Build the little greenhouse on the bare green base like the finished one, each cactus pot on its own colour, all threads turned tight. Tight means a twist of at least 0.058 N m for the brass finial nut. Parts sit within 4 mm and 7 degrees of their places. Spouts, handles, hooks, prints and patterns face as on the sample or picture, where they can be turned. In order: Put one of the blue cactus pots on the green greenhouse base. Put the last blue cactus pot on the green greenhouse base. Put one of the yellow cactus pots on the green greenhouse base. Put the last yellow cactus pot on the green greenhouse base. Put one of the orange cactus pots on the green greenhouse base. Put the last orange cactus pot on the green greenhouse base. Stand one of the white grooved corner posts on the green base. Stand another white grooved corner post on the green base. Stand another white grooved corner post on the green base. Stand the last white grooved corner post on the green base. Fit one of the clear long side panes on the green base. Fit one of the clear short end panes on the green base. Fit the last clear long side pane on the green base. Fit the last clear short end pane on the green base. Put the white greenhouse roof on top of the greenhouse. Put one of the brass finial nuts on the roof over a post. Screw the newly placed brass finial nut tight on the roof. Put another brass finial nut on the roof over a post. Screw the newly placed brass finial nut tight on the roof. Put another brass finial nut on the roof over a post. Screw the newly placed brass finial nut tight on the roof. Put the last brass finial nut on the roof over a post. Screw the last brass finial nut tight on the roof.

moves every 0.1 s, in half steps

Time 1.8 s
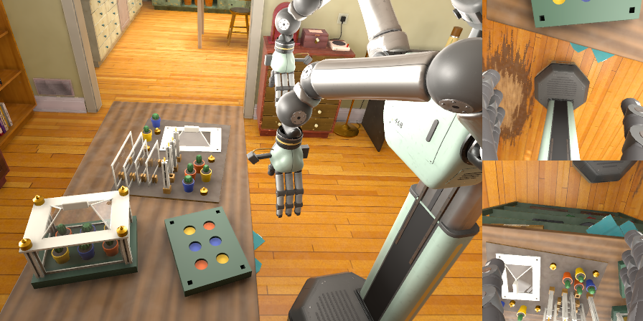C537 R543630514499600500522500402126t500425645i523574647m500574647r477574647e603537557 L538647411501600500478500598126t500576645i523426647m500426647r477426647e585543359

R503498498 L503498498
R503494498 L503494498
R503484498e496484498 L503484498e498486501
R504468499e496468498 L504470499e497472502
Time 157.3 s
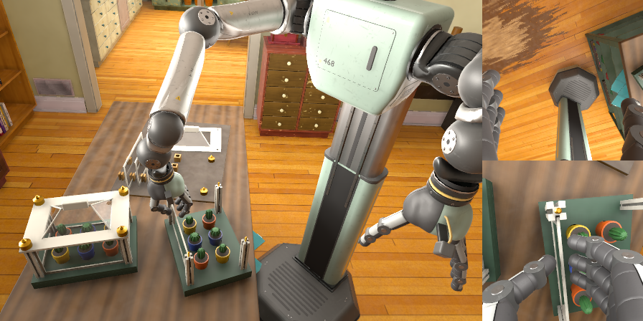C537 R468673416510598519593484534013t500484645i523515646m500515646r477515646e483564465 L584617341501600501409501541126t500576645i523426647m500426647r477426647e655531356

R492426532500508500500
R480438562500512500500
R469460590502514499500
R462482604502516499500
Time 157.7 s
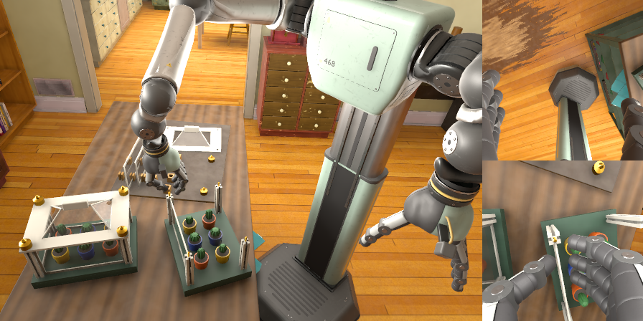C537 R465661425511598518595484528013t500484645i523515646m500515646r477515646e475554479 L585617341501600501409501541126t500576645i523426647m500426647r477426647e655531356

R460494605502516499500
R463502605502516499500
R463506605502516499500
R463510605502518499500
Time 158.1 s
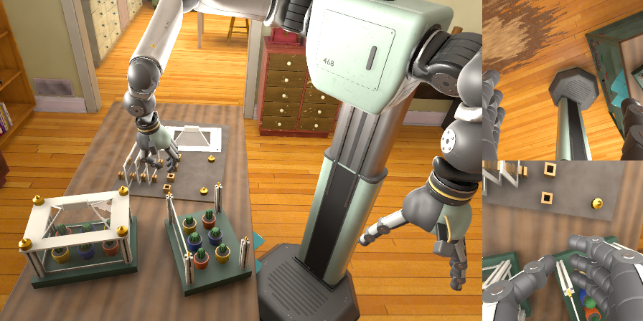C537 R457660447514597517597483516013t500484645i523515646m500515646r477515646e467553499 L584617341501600501409501541126t500576645i523426647m500426647r477426647e655531356

R464512602502516499500
R464516602502516499500
R462518601500516500500
R462522601500516500500
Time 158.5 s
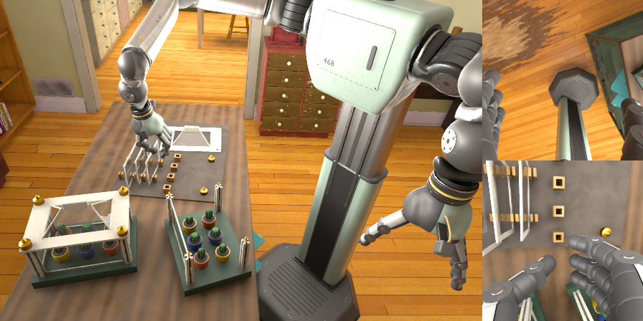C537 R448663469517597516598482504013t500484645i523515646m500515646r477515646e465555517 L584617341501600501409501541126t500576645i523426647m500426647r477426647e655531356

R464522597500516500500
R470524588502514499500
R474522577502512499500
R480522562500510500500
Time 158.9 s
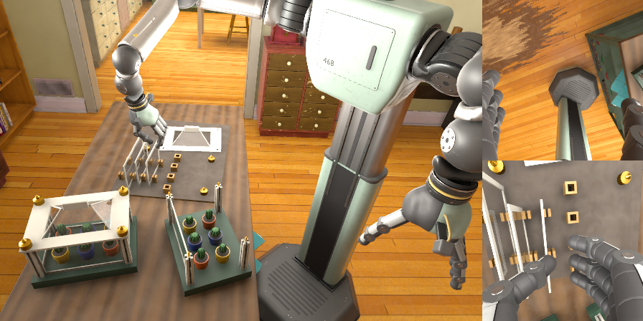C537 R440669491520597514598481492013t500484645i523515646m500515646r477515646e465559529 L584617342501600501409501541126t500576645i523426647m500426647r477426647e655531356

R485520545501508502500
R493518526e499522508
R497514510500502500500e498524501
R502508503e498512497
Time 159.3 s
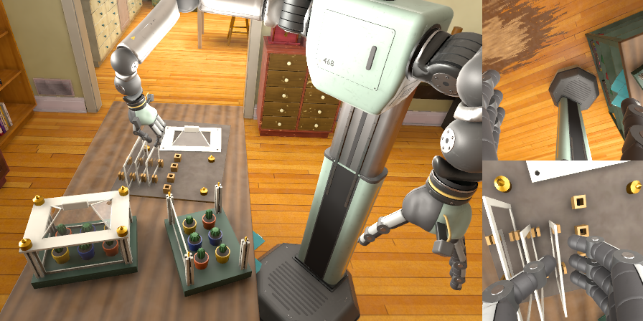C537 R437673497520597514597481488013t500484645i523515646m500515646r477515646e465563533 L584617342501600501409501541126t500576645i523426647m500426647r477426647e655531356

hold
hold
hold
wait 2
R502498499
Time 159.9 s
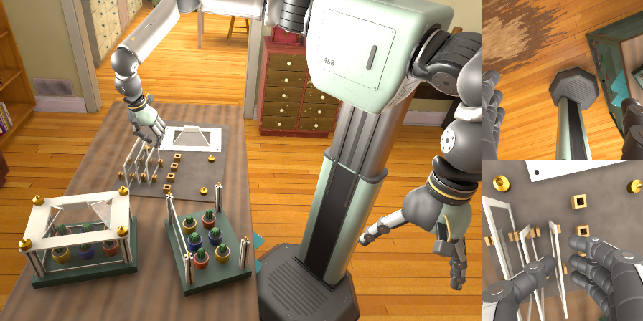C537 R437674497520597513597481487013t500484645i523515646m500515646r477515646e465563533 L584617341501600501409501541126t500576645i523426647m500426647r477426647e655530356

R503498498
hold
hold
hold
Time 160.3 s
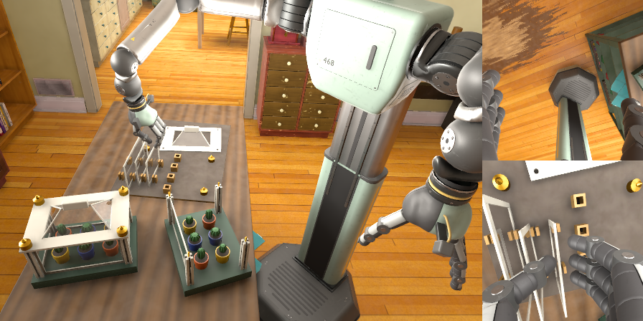C537 R437674497520597513597481487013t500484645i523515646m500515646r477515646e465563533 L584617341501600501409501541126t500576645i523426647m500426647r477426647e655530356

R501510504
R502520506
R504528505501498502500
R501532502e497528487
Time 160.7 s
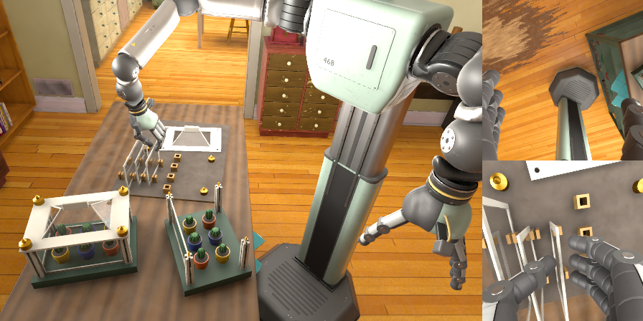C537 R437679497520597514598482488013t500484645i523515646m500515646r477515646e465565532 L584617342501600501409501541126t500576645i523426647m500426647r477426647e655530356

R501526502500500500500e497530490
R501516502
hold
hold
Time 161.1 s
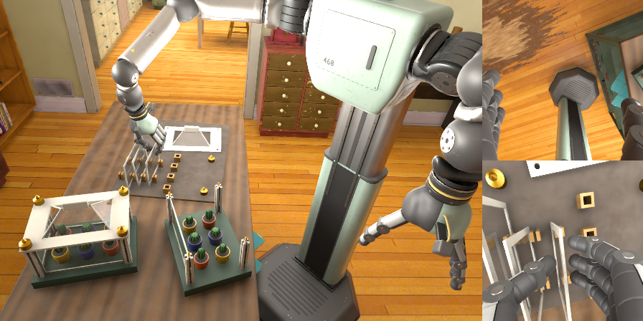C537 R437682497520597514598482488013t500484645i523515646m500515646r477515646e465569531 L584617341501600501409501541126t500576645i523426647m500426647r477426647e655531356

Rt500501500i500499500m500499500r500499500
R503498500t500504500i500496500m500496500r500495500
hold
Rt500504500i500496500m500496500r500495500
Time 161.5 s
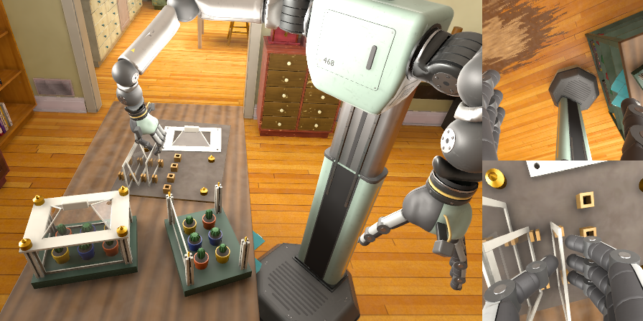C537 R437682497520597514598482488007t500487645i523511646m500511646r477511647e465569531 L584617341501600501409501541126t500576645i523426647m500426647r477426647e655531356

Rt500504500i500496500m500496500r500495500
Rt500504500i500496500m500496500r500495500
Rt500504500i500496500m500496500r500495500
Rt500499500i500496500m500496500r500499500
Rt500503499i500499500m500499500r500498499
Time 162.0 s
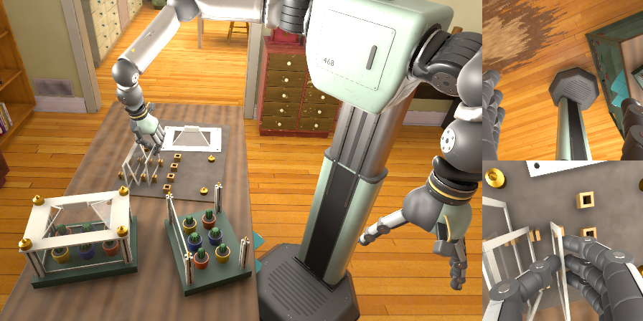C537 R437682497520597514598482488001t500489645i523508647m500508647r477507647e465569531 L584617341501600501409501541126t500576645i523426647m500426647r477426647e655531356

Rt500511495i500496498m500496498r500494497
Rt500518491i500493496m500494496r500491496
Rt500519490i500492496m500492496r500490496
Ri500491496
Rt500517491m500491496r500490495
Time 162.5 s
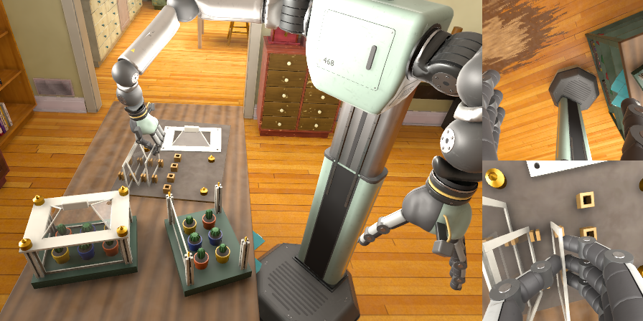C537 R437682497520597514598482488000t500491644i523507646m500507646r477506647e465569531 L584617341501600501409501541126t500576645i523426647m500426647r477426647e655531356

hold
hold
R501480502
R504458502
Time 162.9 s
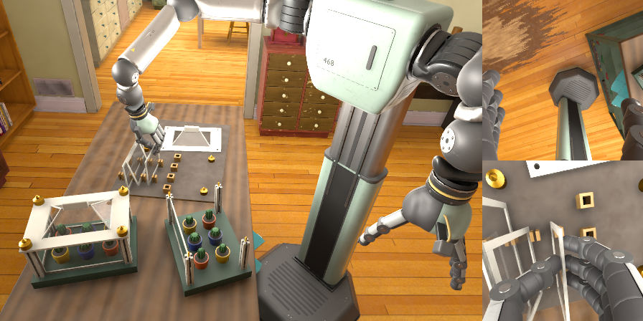C537 R437681497520597514598482488000t500491644i523507646m500507646r477506646e465568532 L584617341501600501409501541126t500576645i523426647m500426647r477426647e655531356

R504432502
R506412498500502500500
R515406480500510500500
R529416462500518500500e503462500
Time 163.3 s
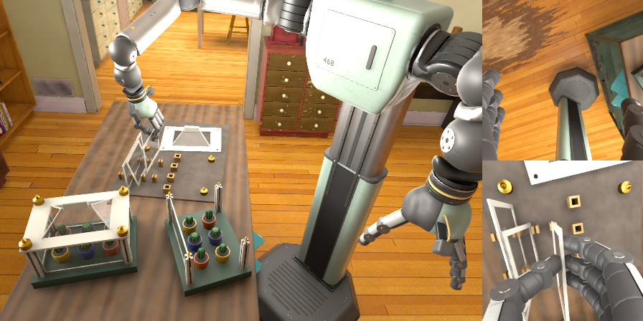C537 R438664496520597513597482485000t500491644i523507646m500507646r477506646e466561537 L584617342501600501409501541126t500576645i523426647m500426647r477426647e655531356

R540434441500520500500e500462480
R549446426500522500500e498464468
R555458418502524499500e497466461
R557464417500526500500e498474458
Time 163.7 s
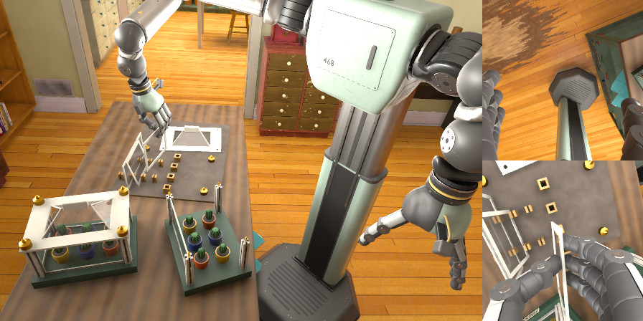C537 R448652481522597510593482469000t500491644i523507646m500507646r477506646e466553533 L584617341501600501409501541126t500576645i523426647m500426647r477426647e655531356

R556466415500524500500e497484454
R556470415499524498500e499480450
R557474417499524498500e500478449
R558474416500526500500e500486449
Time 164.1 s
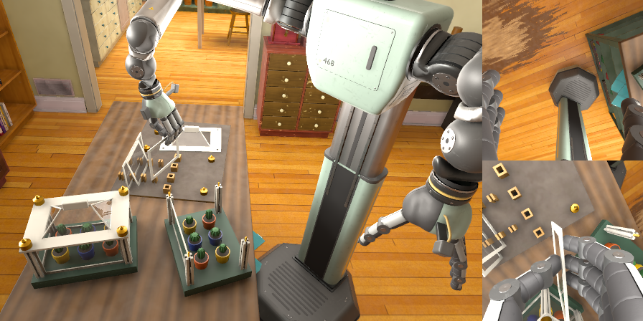C537 R460645462523597506586482452000t500491644i523507646m500507646r477506646e466548523 L584617341501600501409501541126t500576645i523426647m500426647r477426647e655531356

R558478416500524500500e501496446
R557480414499524498500e503496442
R557480414499524498500
R556480415498524501500
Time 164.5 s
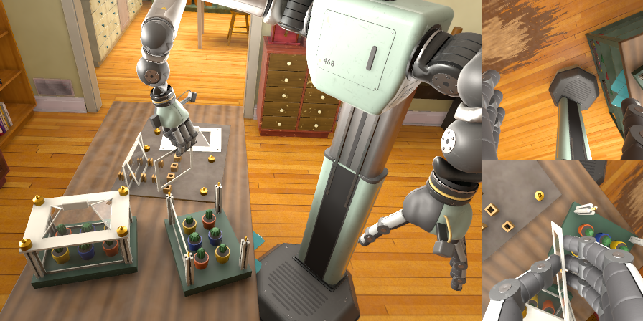C537 R471641445524597502577482439000t500491644i523507646m500507646r477506646e466547511 L584617341501600501409501541126t500576645i523426647m500426647r477426647e655531356

R557484414498524501500
R557486414500526500500
R556486415499526498500
R557488414497524500500
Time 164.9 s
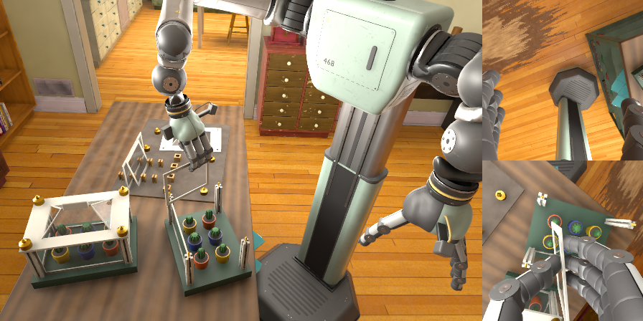C537 R484638425524597498565482426000t500491644i523507646m500507646r477506646e469548497 L584617341501600501409501541126t500576645i523426647m500426647r477426647e655531356

R556490415498524501500e525500425
R557492417500524500500
R557496417498524501500
R555500418498522501500
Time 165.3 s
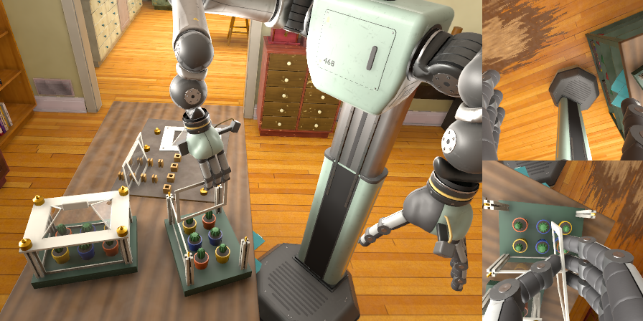C537 R496636406524597493550482415000t500491644i523507646m500507646r477506646e474549482 L584617341501600501409501541126t500576645i523426647m500426647r477426647e655531356

R549504426500520500500
R540508438499518498500
R529518457497516500500
R520524474498512501500
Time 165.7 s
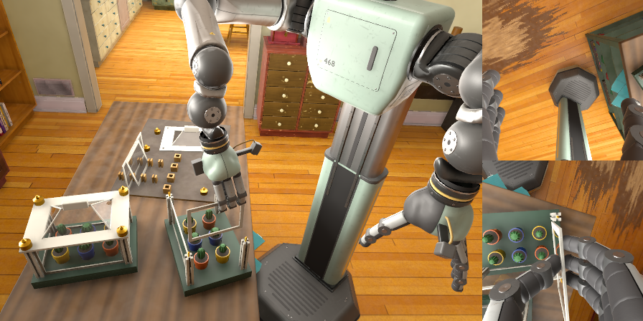C537 R507639389522597490536482408000t500491644i523507646m500507646r477506646e481553469 L585617341501600501409501541126t500576645i523426647m500426647r477426647e655531356

R510522490
R503518500i500490495r500491496
hold
hold
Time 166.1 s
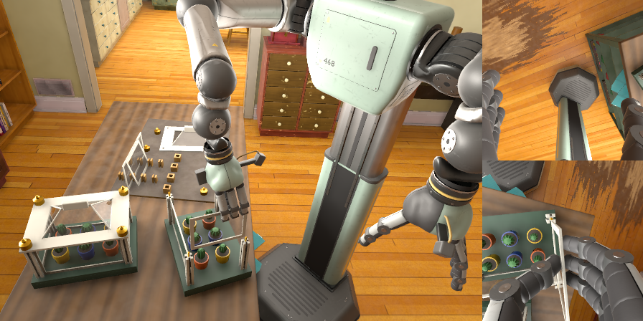C537 R508643387522597489533482407000t500491644i523507646m500507646r477506646e482556467 L584617341501600501409501541126t500576645i523426647m500426647r477426647e655531356

hold
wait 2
R499498506
hold
R499498506
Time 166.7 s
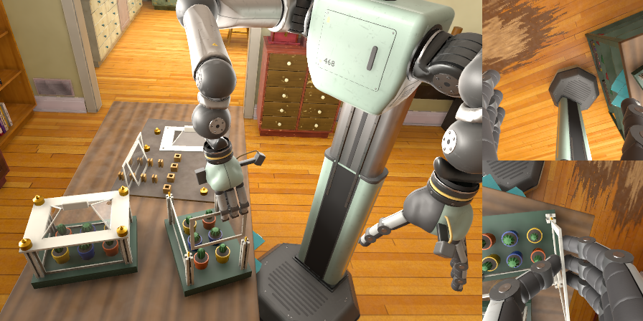C537 R508643388522597489533482407000t500491644i523507646m500507646r477506646e482556468 L584617341501600501409501541126t500576645i523426647m500426647r477426647e655531356

hold
hold
R507502505496500508500
R513506507494500515500e502494499
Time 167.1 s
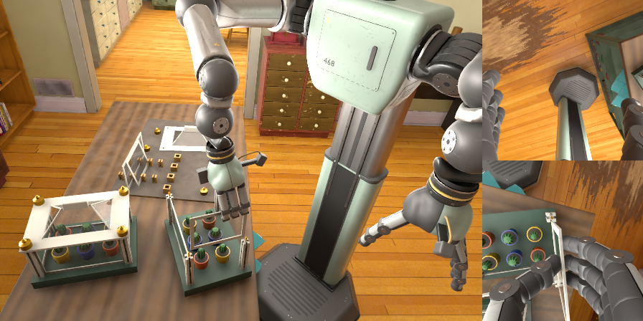C537 R509644388518598487534482408000t500491644i523507646m500507646r477506646e481556468 L584617341501600501409501541126t500576645i523426647m500426647r477426647e655531356

R516508508492500516500e503492498
R515510509494500515500
R508510507496500508500
R502508503
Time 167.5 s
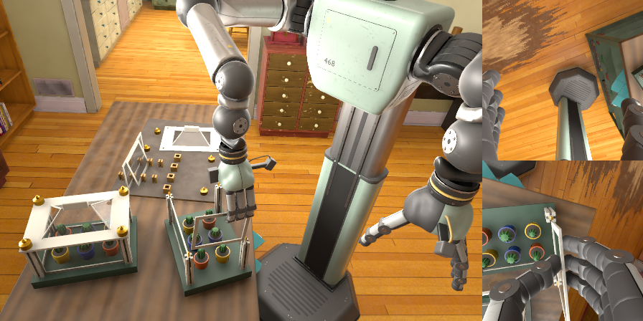C537 R511646388510598484535481408000t500491644i523507646m500507646r477506646e481555468 L585617341501600501409501541126t500576645i523426647m500426647r477426647e655531356

R500508503
R500508503
R502506506
R505506506
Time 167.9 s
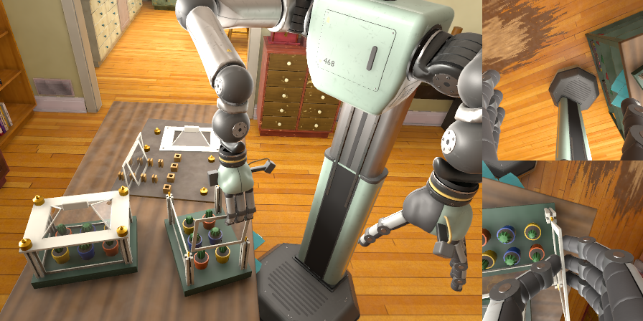C537 R511648389510598484535481408000t500491644i523507646m500507646r477506646e481556468 L584617341501600501409501541126t500576645i523426647m500426647r477426647e655531356

R500504503501500494500
R494504499503500490500
R492502499504500489500
R493502501504500492500
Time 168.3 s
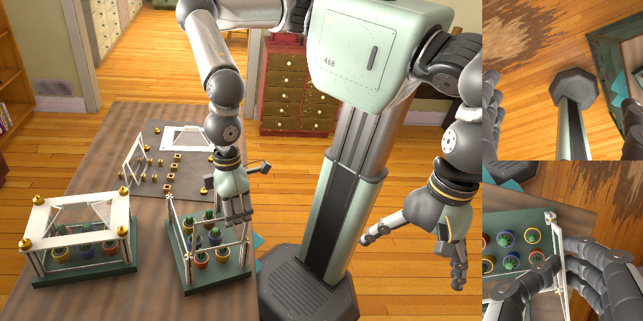C537 R510649388516598486534481408000t500491644i523507646m500507646r477506646e481558468 L584617341501600501409501541126t500576645i523426647m500426647r477426647e655531356

R494504502502500493500
R497504502501500494500
R495502504502500496500
R494502502502500496500
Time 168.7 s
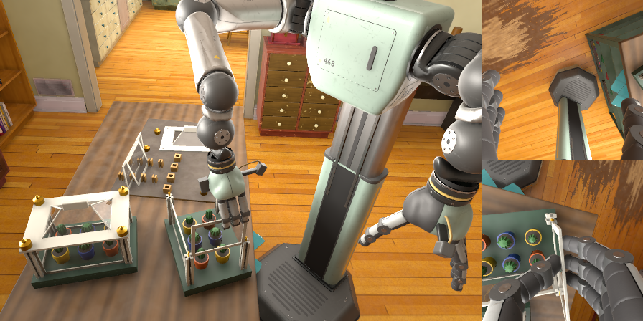C537 R509650388520597488534482408000t500491644i523507646m500507646r477506646e481559467 L584617341501600501409501541126t500576645i523426647m500426647r477426647e655531356

hold
hold
R500498503
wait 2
R501508504
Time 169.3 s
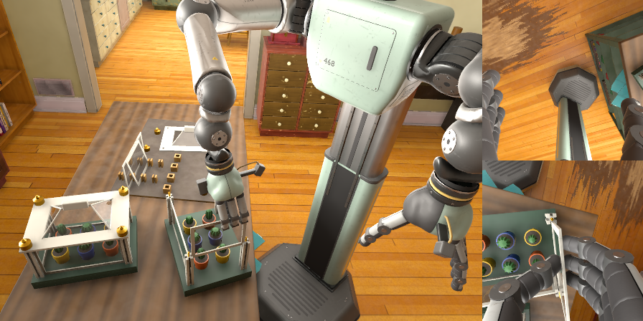C537 R508651387521597488534482408000t500491644i523507646m500507646r477506646e482559467 L584617341501600501409501541126t500576645i523426647m500426647r477426647e655531356

R500522503
R500534503
R500540503
R498542504
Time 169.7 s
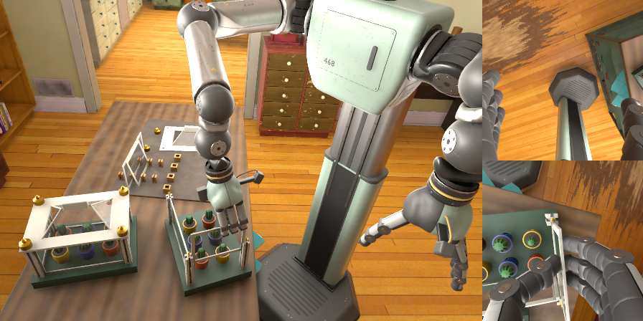C537 R508656387521597488534482408000t500491644i523507646m500507646r477506646e482564466 L584617341501600501409501541126t500576645i523426647m500426647r477426647e655531356

R500544503
R502544503
R501542504
R498540504e509520493
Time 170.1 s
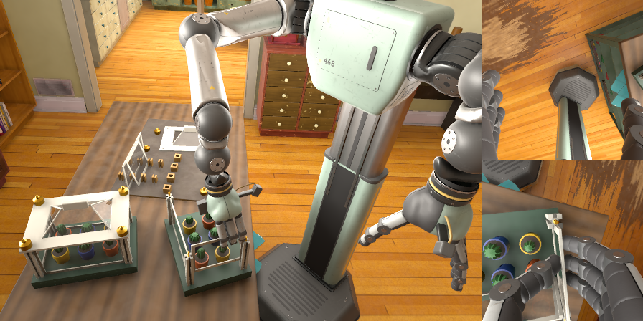C537 R508668387521597488534482408000t500491644i523507646m500507646r477506646e483570465 L584617341501600501409501541126t500576645i523426647m500426647r477426647e655531356

R500536503
R500530503
R500524503
R500516503
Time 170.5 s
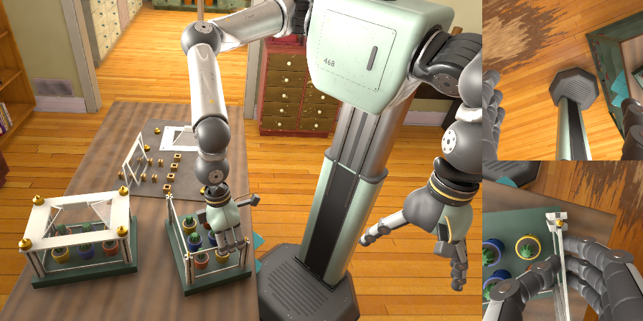C537 R508675387521597488533482408000t500491644i523507646m500507646r477506646e484573464 L584617341501600501409501541126t500576645i523426647m500426647r477426647e655531356

R501510504
R501504504
hold
hold
Rt500508496i500495498m500496498r500495498
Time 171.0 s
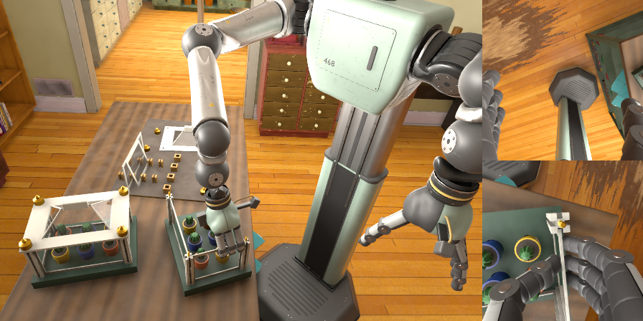C537 R508676387521597488533482408000t500491644i523507646m500507646r477506646e485575464 L584617341501600501409501541126t500576645i523426647m500426647r477426647e655531356

R500500503500502497500t500501500i500499500m500499500r500499500
R500500503499500498500t500499500i500501500m500501500r500501500
hold
Rt500499500i500501500m500501500r500501500
Ri500501500m500501500r500501500
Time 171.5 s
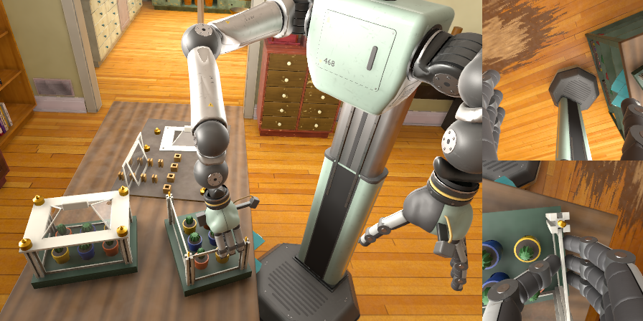C537 R508676387521597488533481408002t500489645i523509646m500508646r477508647e484575464 L584617341501600501409501541126t500576645i523426647m500426647r477426647e655531356

Rt500495500i500505500m500505500r500505500
Rt500493500i500505500m500505500r500506500
Rt500495500m500505500
R502494503i500503500
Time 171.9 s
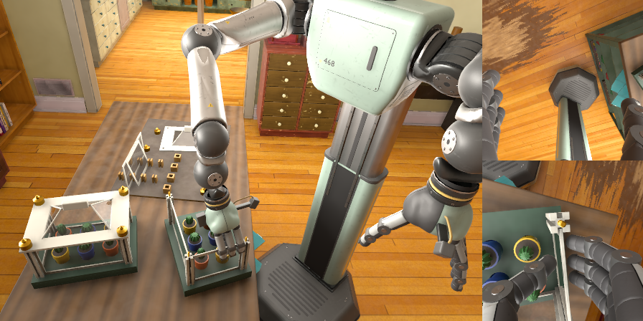C537 R508677387521597488533481408012t500484645i523513646m500513646r477513647e484575464 L584617341501600501409501541126t500576645i523426647m500426647r477426647e655531356

R501480504
R499462506500498500500
R492442516500494500500r500501500
R482430532500490500500
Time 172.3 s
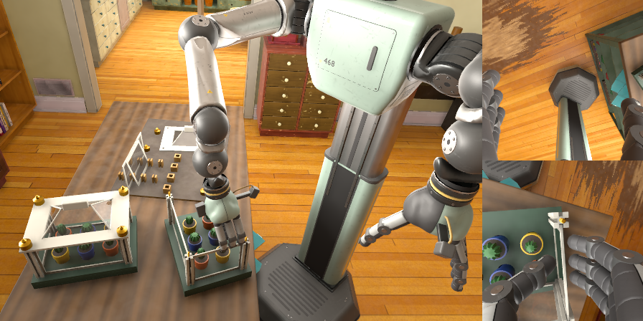C537 R507667389522597488536481409014t500483645i523515646m500514646r477514647e482570466 L585617341501600501409501541126t500576645i523426647m500426647r477426647e655531356

R465442556500484500500e467454542
R449462578500480500500e462460558
R442478589502478499500e461470564
R441486590502478499500
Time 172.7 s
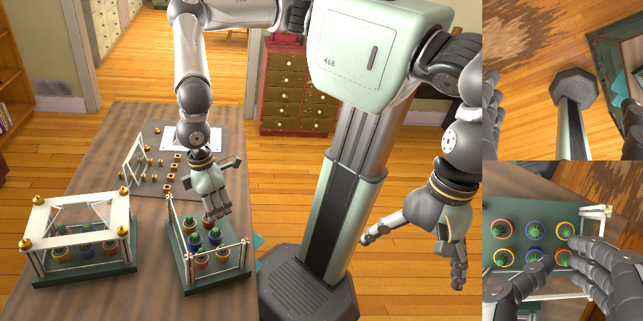C537 R496660405523597492549481415014t500483645i523515646m500514646r477515647e474562479 L584617341501600501409501541126t500576645i523426647m500426647r477426647e655531356

R441492590500478500500
R441496590500480500500
R442498591502478499500
R442500591502478499500e485484558
